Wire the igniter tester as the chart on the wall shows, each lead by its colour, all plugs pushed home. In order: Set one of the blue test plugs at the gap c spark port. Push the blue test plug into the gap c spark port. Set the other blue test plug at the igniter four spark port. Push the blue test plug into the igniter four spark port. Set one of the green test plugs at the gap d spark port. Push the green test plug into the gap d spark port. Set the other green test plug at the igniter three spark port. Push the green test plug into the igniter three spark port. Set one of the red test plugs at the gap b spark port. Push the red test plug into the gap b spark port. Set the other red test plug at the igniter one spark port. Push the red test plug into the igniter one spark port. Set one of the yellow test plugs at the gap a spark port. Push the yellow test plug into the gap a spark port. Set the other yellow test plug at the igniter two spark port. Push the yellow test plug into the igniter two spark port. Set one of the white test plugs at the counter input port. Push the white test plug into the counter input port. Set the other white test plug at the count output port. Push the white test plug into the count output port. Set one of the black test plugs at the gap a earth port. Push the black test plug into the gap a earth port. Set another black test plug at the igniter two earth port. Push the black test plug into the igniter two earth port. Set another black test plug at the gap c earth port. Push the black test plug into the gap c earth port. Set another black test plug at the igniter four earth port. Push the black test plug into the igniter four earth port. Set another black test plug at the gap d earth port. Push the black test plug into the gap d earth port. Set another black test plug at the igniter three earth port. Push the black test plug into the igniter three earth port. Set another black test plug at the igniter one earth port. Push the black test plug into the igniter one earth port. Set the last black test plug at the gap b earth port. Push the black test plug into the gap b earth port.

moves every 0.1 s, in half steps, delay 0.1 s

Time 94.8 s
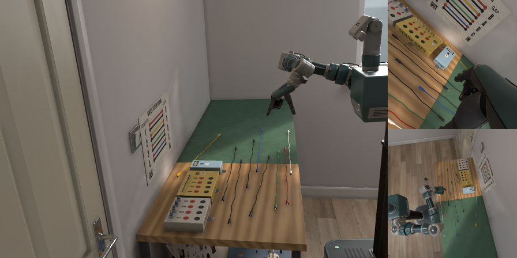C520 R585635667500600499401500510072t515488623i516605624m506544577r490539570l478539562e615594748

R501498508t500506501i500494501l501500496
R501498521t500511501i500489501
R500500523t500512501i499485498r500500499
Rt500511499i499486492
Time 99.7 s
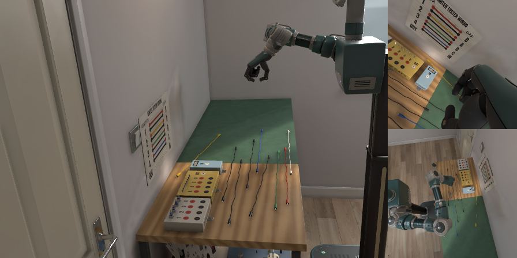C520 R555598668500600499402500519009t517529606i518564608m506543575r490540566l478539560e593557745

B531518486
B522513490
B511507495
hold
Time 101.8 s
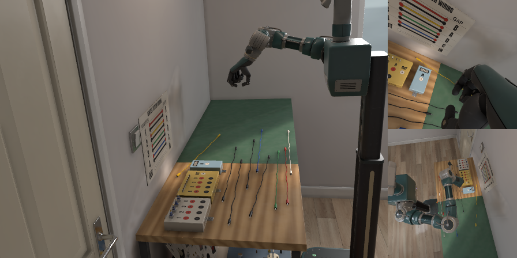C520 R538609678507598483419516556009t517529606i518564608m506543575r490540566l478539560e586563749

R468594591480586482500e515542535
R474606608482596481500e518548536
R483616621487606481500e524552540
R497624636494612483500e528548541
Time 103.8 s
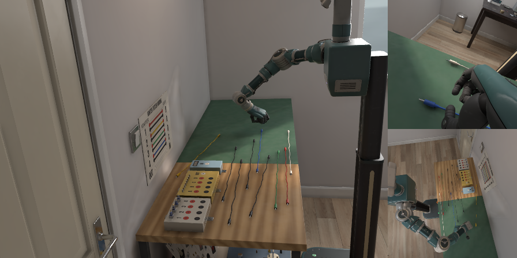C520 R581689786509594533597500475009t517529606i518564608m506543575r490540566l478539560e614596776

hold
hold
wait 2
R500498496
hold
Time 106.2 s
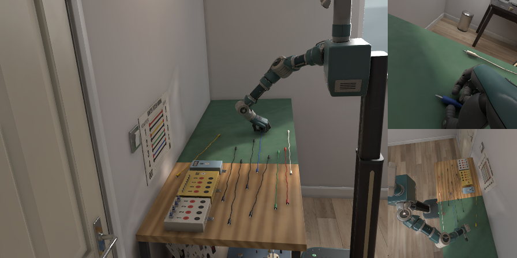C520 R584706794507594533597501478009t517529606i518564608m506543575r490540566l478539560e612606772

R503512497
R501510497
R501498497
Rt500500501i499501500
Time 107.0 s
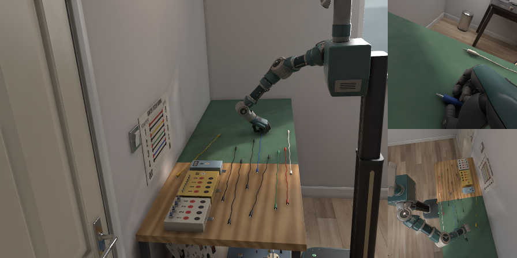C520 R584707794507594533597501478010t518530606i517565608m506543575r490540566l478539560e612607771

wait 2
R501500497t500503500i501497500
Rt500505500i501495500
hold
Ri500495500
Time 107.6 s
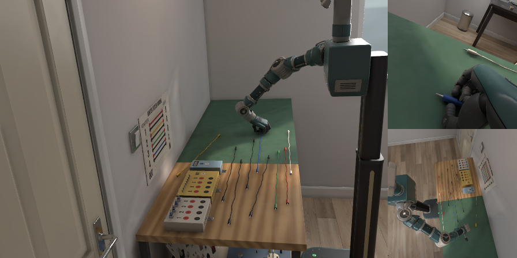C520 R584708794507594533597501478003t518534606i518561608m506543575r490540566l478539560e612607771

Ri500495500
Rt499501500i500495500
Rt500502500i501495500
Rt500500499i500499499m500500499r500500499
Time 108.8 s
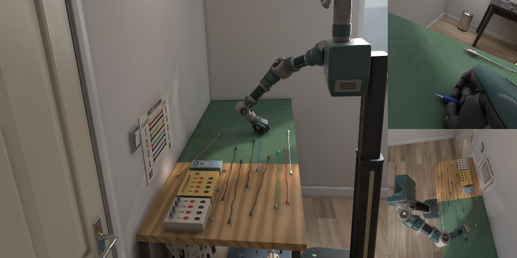C520 R584708794507594533597501478000t518535606i519556608m506544567r490540560l479540555e612607771

Rt501504498i501496498m500500497r500501498l500501498
Rt501505498r500501498l500501498
Rt501506498i501495498m500501498r500501498l500501498
Rm500501498
Rr499501498
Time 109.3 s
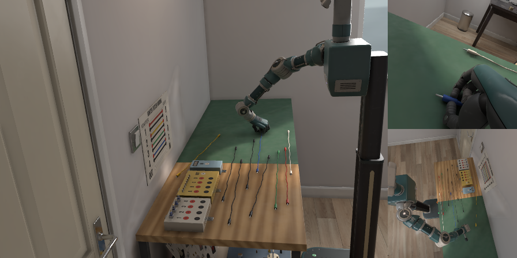C520 R584708794507594533597501478000t518535606i519556607m506544564r490542558l478541552e612607771

Rt501507497i501494497
R501492497i501493497r499501499l500500499
R501482497t501508497
R502470499t500506497i500494497
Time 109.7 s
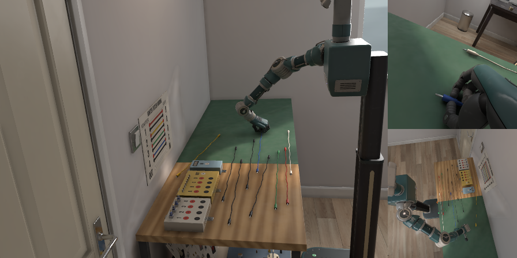C520 R584706793507594533598501478000t518535606i519555608m506545563r490543556l478542551e612606772

R504460499t500504498i500496498
R504450499t500503498i500497498l501500501
R501440497t500503499m500500501r500500501
R501430497
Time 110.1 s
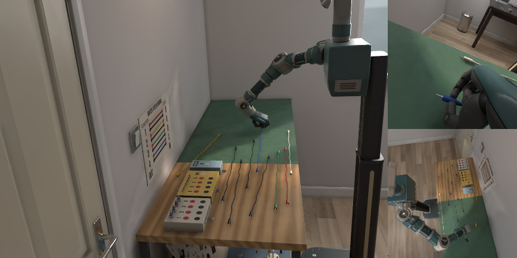C520 R584695793507594533598501478000t518535606i519556608m506545564r490543557l478541552e616599776

R501424497m500500502
R502426499
R501436497t501505498i501496498
R501460497t501503498m500500499
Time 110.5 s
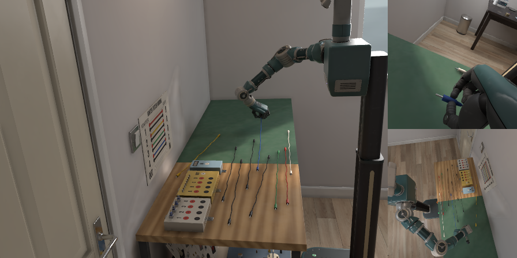C520 R584681793507594533598501478000t518535606i519556608m506545565r490543557l478541552e621591781

hold
Rm500499500
Rm500500501l500500501
hold
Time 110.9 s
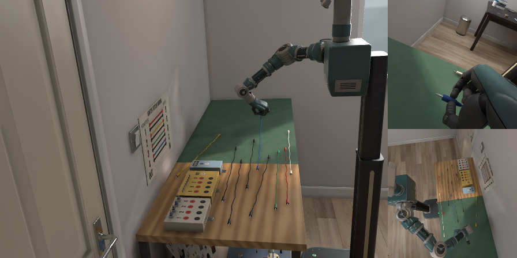C520 R584680794507594533597501478000t519535606i519555608m506544565r490543557l478541552e621590781

hold
B500503500
B500510500
B500521500
B500533501
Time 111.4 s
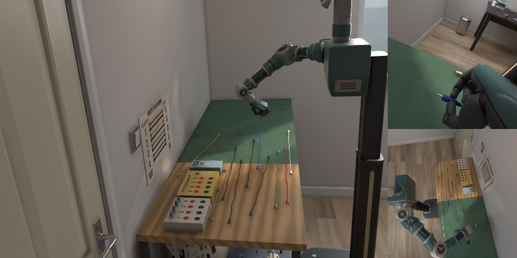C520 R584681791507594533597501478000t519535606i519555608m506544565r490543557l478541553e620590777

B500544501
B499554501
B499561501
B500565502
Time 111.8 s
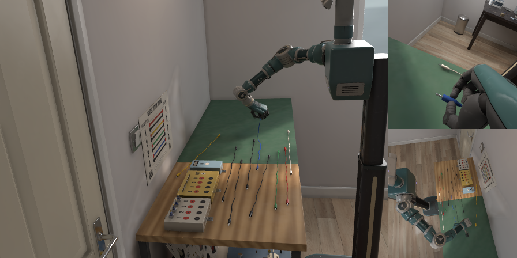C520 R579680772507594533598501478000t519535606i519555608m506544565r490543557l478541553e616590757

B500568502
B500569501
B499569501
B500566501
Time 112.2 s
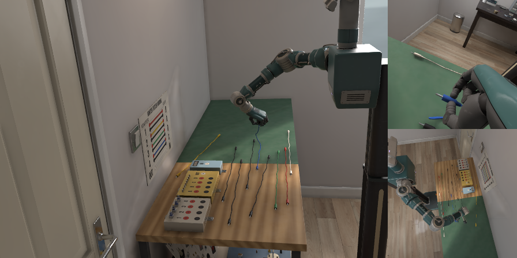C520 R572680740507594533598501478000t519535606i519555608m506544565r490543557l478541553e609590728

B500562502
B500555501
B499547501
B500537501
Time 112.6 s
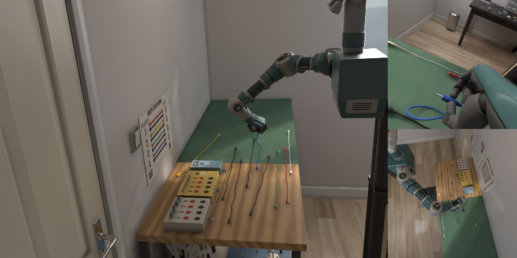C520 R567680719507594533598501479000t519535606i519555608m506544565r490543557l478541553e604590705

B500527501
B500516500
hold
hold
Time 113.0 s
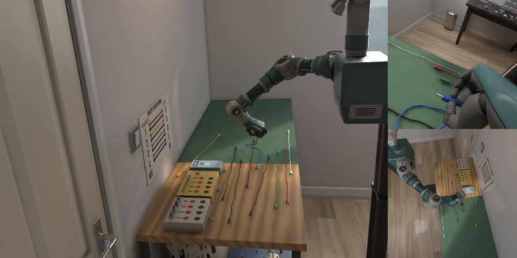C520 R565680709507594533598501479000t519535606i519555608m506544565r490543557l478541553e602591697

hold
hold
hold
hold
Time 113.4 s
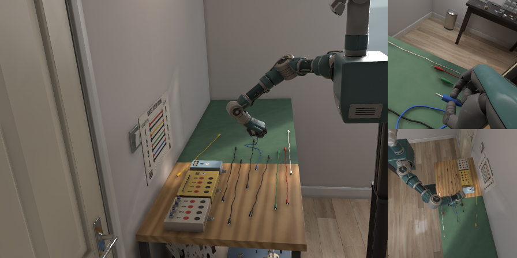C520 R566681710507594533598501479000t519535606i519555608m506544565r490543557l478541553e602590698

hold
hold
hold
R489496481493506503500
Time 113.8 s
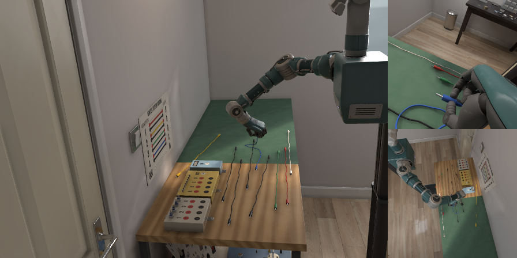C520 R565680709506594533598501479000t519535606i519555608m506544565r490543557l478541553e602590697

R475492460483510506500
R463490448476516511500
R460490444471518513500
R458490445469520514500
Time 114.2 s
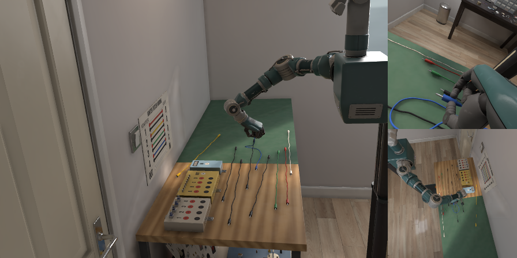C520 R558679700503598518595503469000t519535606i519555608m506544565r490543557l478541553e601591697

R461490448466520513500
R464492449466520513500
R465492453467520514500t500504499
R466492455469520514500t500503499
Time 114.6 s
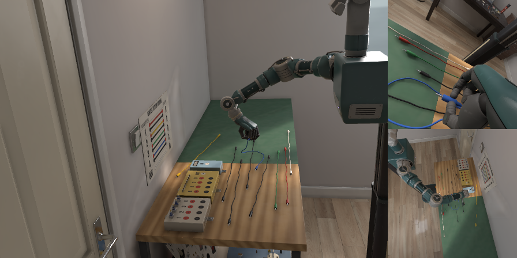C520 R550678690496600497590503457000t519535606i519555608m506544565r490543557l478541553e600593696

R469492456469522514500r500500501
R471494455471524515500
R472492459477528517500
R472494459481530518500
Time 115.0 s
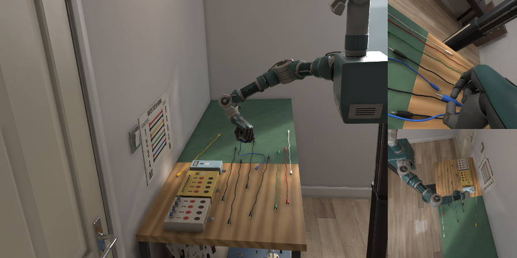C520 R543677681483596478581501442000t518535606i519555608m506544565r490543558l478541553e602596696

R472494459483532517500t500504499
R470494460483532517500i501495497m500500499r500500499l501500499
R471494462481532518500t501505498r500500498
R473494461483532517500t501506497i501494496m500500498l500500499
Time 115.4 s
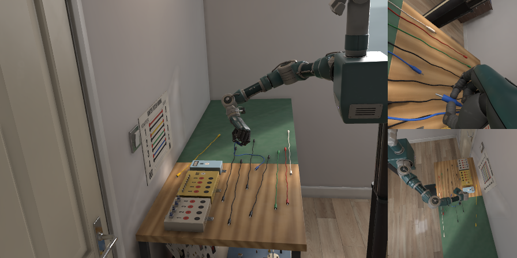C520 R535675673466590472566502425000t518535606i519555608m506544565r490543558l478541552e607598698

R473494463485532518500t501507497i501493496l500500499
R473494461490534519500t501508497m500501499
R473494461491534521500r500501499
R473494461491534521500e524504508
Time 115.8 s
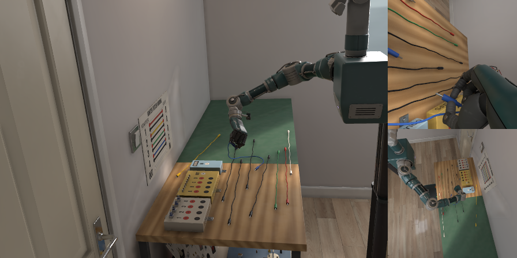C520 R528674666448582475546501411000t519535606i519555608m506545563r490542556l478541551e613599700

R472496464491534521500i501492495
R471496462492534520500
R471496462496536518500
R473494461498536518500
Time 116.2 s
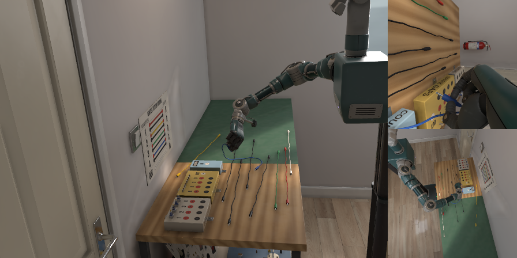C520 R520673658431571487519501402000t519536606i519555608m506545563r490543556l478541551e617600701

R471494462499534520500
R468496461499534520500
R468498459499536520500
R468496459501536519500
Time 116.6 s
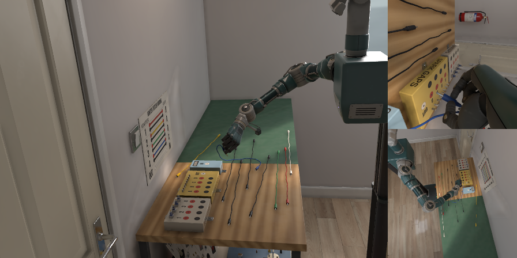C520 R513672651421561505494501400000t519536606i519555608m506545563r490543556l478541551e617603700

R466496459503536518500
R461494459505536519500t500506497i501493496
R461496459504538518500t500505497i501494496
R461498459506538517500t500504498i501495497
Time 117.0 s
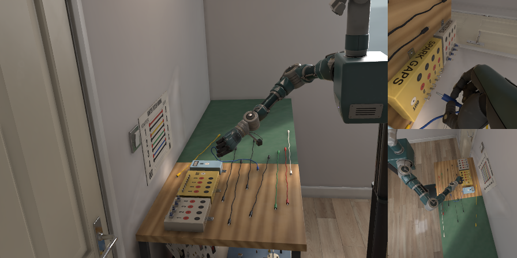C520 R506671645418552525472501404000t519536606i519555608m506545563r490543556l478541551e607602697

R459500460506536517500t500505497i501494496
R455500459506536517500t500506497
R452502458507538514500t500507497i501493496
R448508458507538514500
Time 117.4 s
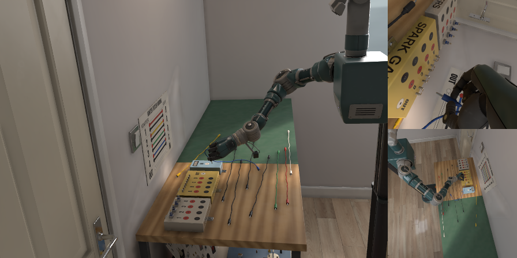C520 R497671638422542547448499415000t519535606i519555608m506545563r490543556l478541551e594610686

R447512460507536514500
R453520466507530512500i502492495
R464524473505522509500
R481526484502512506500
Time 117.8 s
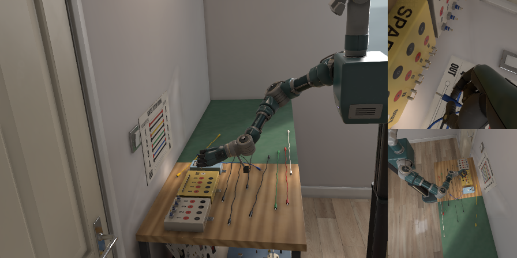C520 R487674632433533566429498429000t519535606i519555608m506545563r490543556l478541551e583620671

R495522493
R502512499t500505498i500494497
Rt500503499i500496498
Rm500499501r500499501
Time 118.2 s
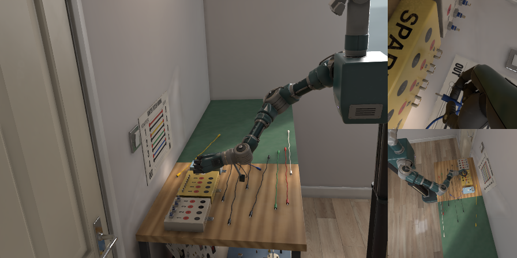C520 R485678631435531569427497432000t519535606i519555608m506545563r490543556l478541551e583622668

Rl501500501
Rm500499502
R501502497502500499500
R503522497507502497500
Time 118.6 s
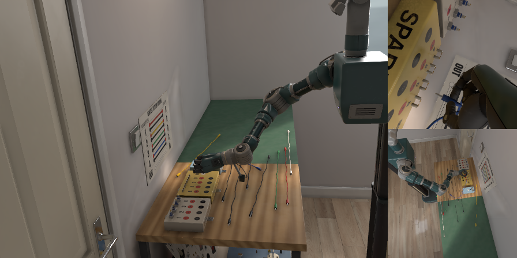C520 R485678631434531569427497432000t519535607i519555608m506544565r490542557l479541552e583622668

R504540494512502498500
R505542496510500498500
R503530497
R502522499
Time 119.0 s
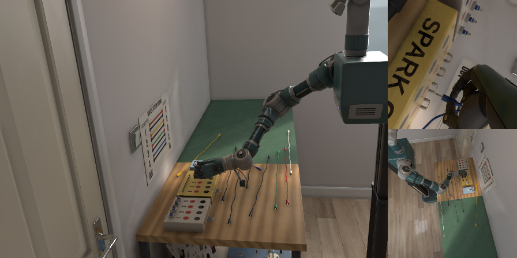C520 R485686630435528571427503432000t519535607i519555608m506544565r490542557l479541552e583626664

R503516497
R501510497
R501508497
hold
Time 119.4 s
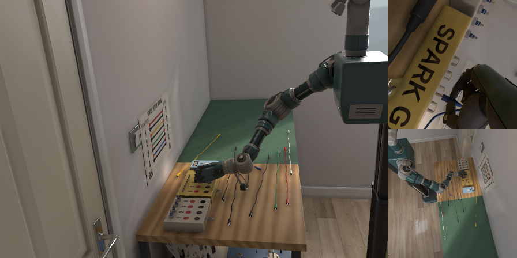C520 R485688630435528571427502432000t519535607i519555608m506544565r490542557l479541552e583628662

hold
hold
hold
hold
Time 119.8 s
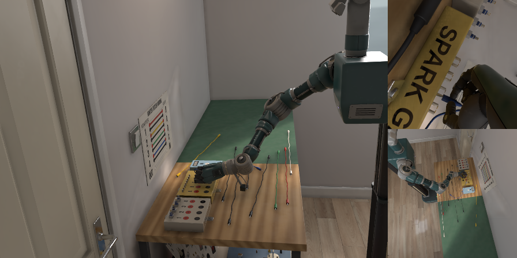C520 R485689630435528571427502432000t518535607i519555608m506544565r490542557l479541552e583628662

R502500499
hold
hold
R502500499
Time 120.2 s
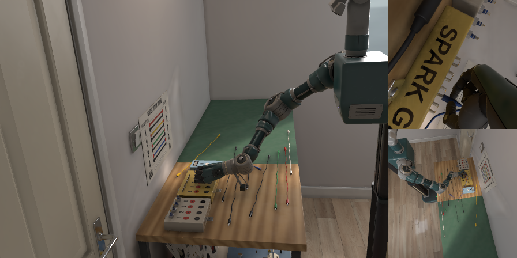C520 R485689631435528571427502432000t518535607i519555608m506544565r490542557l479541552e583628662

hold
Rt501504498i501495497r500500501
Rt501507496i501493495
Rt501509495i501491494m500501499r500500499
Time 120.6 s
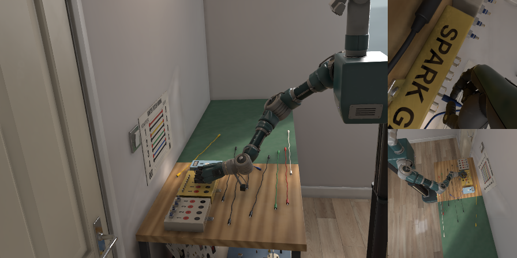C520 R485689631435528571427502432000t518535606i519555608m506544565r490542558l479541552e583628662

R501504497499500498500t502511494i502489493m500501498l500500499
R501506497497500497500t501508496i502492495r500501498
R503510497496500495500t501509496i502491495
R504512499496500495500t501511495i502490494
